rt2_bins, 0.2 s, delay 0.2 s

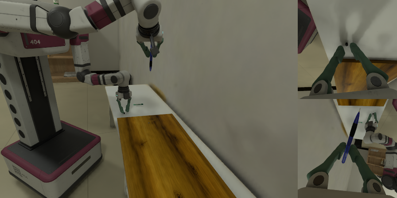R 541 135 414, -18 68 -71, -94 -34 -9, 9. L 337 259 29, 10 -6 -99, 50 87 0, 17. Camera 798 -448 510, -36 83 -43, 90 43 7

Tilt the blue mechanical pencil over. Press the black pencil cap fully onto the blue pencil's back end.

0 128 128 128 128 128 128 254 128 128 123 128 128 128 212
